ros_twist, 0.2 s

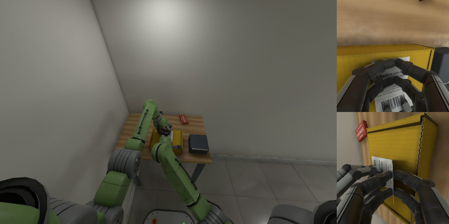R 500 42 965, 68 -1 -74, -74 1 -68, 0, tips 18 -6 146, 18 7 146, -18 6 146, -18 -7 146. L 577 43 952, 0 -38 -93, -4 -93 38, 0, tips 18 9 146, 18 -3 144, -18 -4 143, -18 7 146. Base. Camera 112 6 1604, 72 4 -69, 6 -100 0

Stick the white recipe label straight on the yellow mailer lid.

right_twist: {linear: {x: 0.006, y: 0.000, z: 0.003}, angular: {x: 0.00, y: 0.00, z: 0.00}}
right_gripper: {position: 0.000}
right_thumb: {thumb_x: 0.000, thumb_y: 0.000, thumb_z: 0.000}
right_index: {index_x: 0.000, index_y: 0.017, index_z: 0.000}
right_middle: {middle_x: 0.000, middle_y: 0.017, middle_z: 0.001}
right_ring: {ring_x: 0.000, ring_y: -0.018, ring_z: 0.001}
left_twist: {linear: {x: 0.000, y: 0.000, z: 0.000}, angular: {x: 0.00, y: 0.00, z: 0.00}}
left_gripper: {position: 0.000}
left_thumb: {thumb_x: 0.000, thumb_y: 0.000, thumb_z: 0.000}
left_index: {index_x: 0.000, index_y: 0.000, index_z: 0.000}
left_middle: {middle_x: 0.000, middle_y: 0.000, middle_z: 0.000}
left_ring: {ring_x: 0.000, ring_y: 0.005, ring_z: 0.002}
cmd_vel: {linear: {x: 0.000, y: 0.000}, angular: {z: 0.00}}
